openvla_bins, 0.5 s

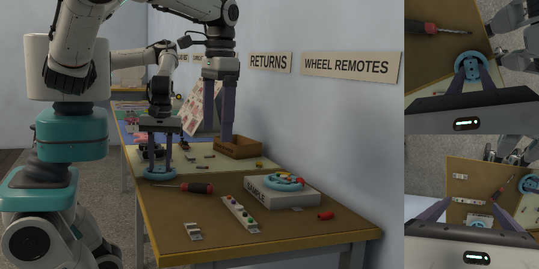R 33 -11 819, -3 98 22, -27 -22 94, 128. L -135 104 1125, -4 98 22, -100 -4 -1, 40. Base. Camera 379, 4 -98 -22

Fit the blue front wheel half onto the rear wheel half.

128 128 128 128 128 128 255 187 125 117 128 128 128 61 128 128 128
